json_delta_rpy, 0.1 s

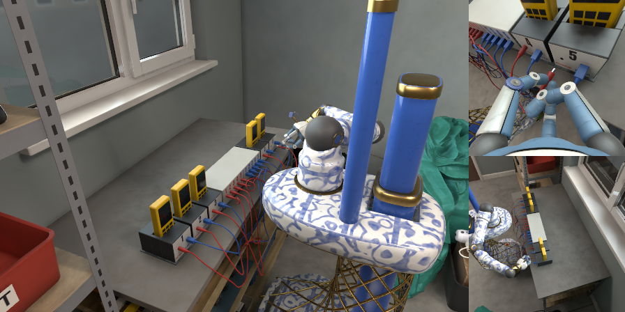R 325 -400 821, 61 57 -55, 14 -76 -63, 11, tips 0 -6 143, -18 -10 95, -5 13 146. Base. Camera -128 922 1501, 42 -78 -47, -89 -46 -4

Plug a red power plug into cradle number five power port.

{"arm": {"position": {"x": 2.8, "y": 0.2, "z": -0.6}, "grip": 0.09}}
